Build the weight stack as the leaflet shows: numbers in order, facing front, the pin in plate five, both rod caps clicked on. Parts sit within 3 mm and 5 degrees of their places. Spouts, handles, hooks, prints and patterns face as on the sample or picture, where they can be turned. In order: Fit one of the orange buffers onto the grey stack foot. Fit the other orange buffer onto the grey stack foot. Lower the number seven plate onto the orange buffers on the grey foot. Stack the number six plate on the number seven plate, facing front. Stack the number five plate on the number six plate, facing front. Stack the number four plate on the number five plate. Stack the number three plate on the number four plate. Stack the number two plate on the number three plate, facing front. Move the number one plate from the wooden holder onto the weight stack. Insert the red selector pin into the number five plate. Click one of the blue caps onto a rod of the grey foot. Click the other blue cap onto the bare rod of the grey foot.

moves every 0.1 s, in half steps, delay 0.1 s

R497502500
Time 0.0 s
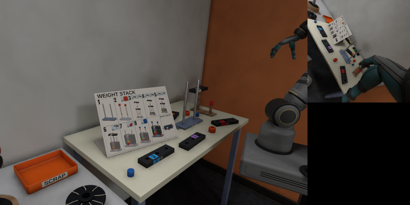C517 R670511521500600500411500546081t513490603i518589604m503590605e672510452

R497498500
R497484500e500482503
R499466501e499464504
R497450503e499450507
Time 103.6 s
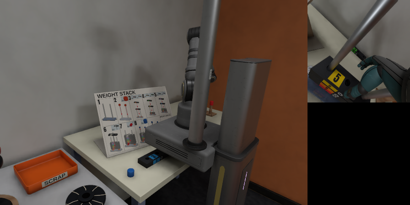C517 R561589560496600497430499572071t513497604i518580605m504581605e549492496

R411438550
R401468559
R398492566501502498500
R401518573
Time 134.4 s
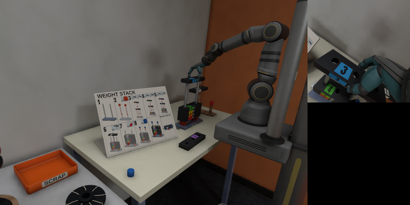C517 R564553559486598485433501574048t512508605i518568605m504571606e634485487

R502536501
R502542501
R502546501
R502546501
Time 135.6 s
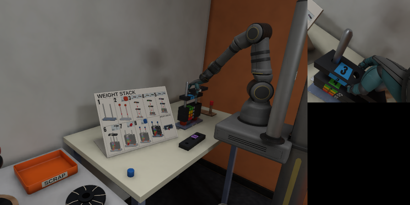C517 R563580559486598485433501574048t511508604i518568605m504571606e618486493

R502548501
R502546501
R502538501
R500530500
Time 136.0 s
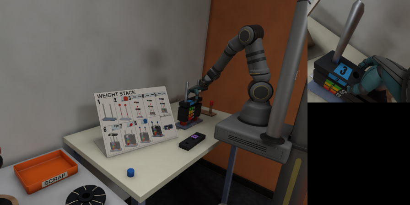C517 R563589559486598486433501574048t512508604i518567605m504571605e611488496

hold
R503502499
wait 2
R500508500t503532493i499480496m500488498
Rt501511499i500493499m500496499
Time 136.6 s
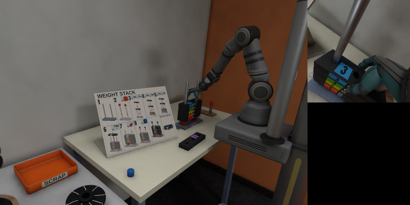C517 R563591559485598486433501574048t512508604i518567605m504571605e608489498

R500506500t500499500i500501500m500501500
R500504500t500499500i500501500m500501500
Rt500499500i500502500m500502500
R500500500t500499500i500502500m500502500
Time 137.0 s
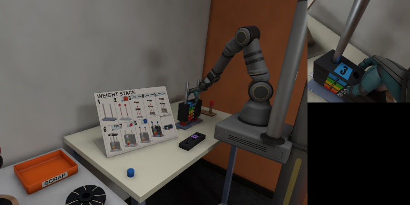C517 R563591559485598486433501574053t512505604i518569605m504572605e608489498

R500492500500498500500t500495499i500505500m500506500
R498482499500494500500t501490499i500512500m500510500
R491462495500484500500t501493500i500510500m499509500
R485444490500474500500t501497501i500505500m499504500
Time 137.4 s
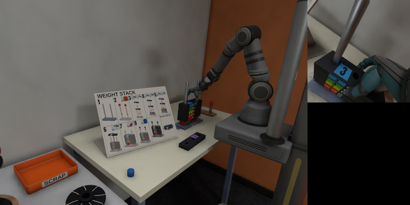C517 R563590559486598485432501573063t512501604i518575606m504578606e609489497

R480438487500464500500m499499500
R478442486500458500500
R476450485501456498500t500501500
R476454485501454498500t500501500
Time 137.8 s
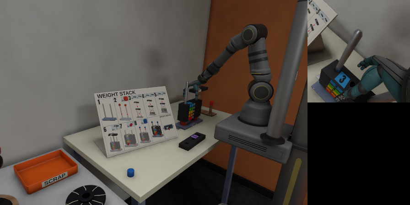C517 R560579556489598483419501559071t513497605i518580605m503581605e614487495

R477460483500454500500
R478464482500454500500
R481470481500456500500
R483474480500454500500
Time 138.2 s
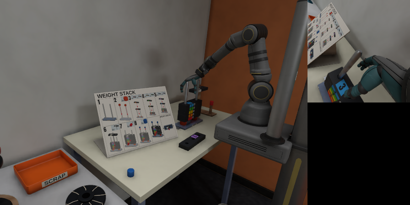C517 R556571553494598481406501533070t513498605i518580606m503581606e614487495

R486478479500454500500
R488480480500454500500
R491484479500456500500
R493488476500456500500
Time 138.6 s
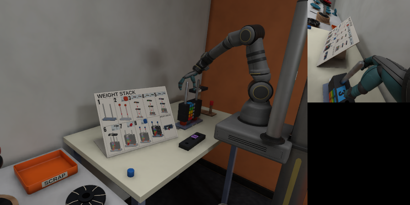C517 R554566549500598481400501505070t513498605i518580606m503581606e611488496

R495490475500456500500
R497492476499454502500
R500494475500454500500
R500496475500454500500
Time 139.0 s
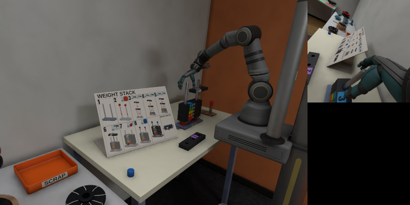C517 R553564544505598482403501477070t513498605i518580606m503581606e609489498

R501498473500456500500
R503500472500456500500
R503502472500456500500
R503502472500454500500e479508500
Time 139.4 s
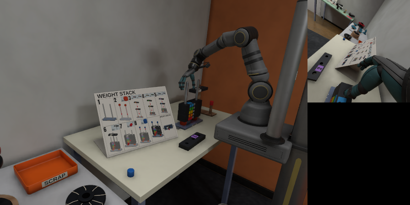C517 R553563539510598485413501450070t513498605i518580606m503581606e606490499

R504504471500454500500
R505508469500454500500
R505512469500456500500
R504514466500454500500
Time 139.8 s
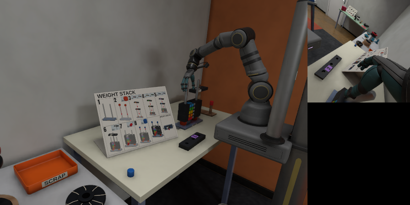C517 R554563534514598489431501428070t513498605i518580606m503581606e603491499

R504516466500454500500
R504518466499454502500
R505520464499456502500
R504522463500456500500
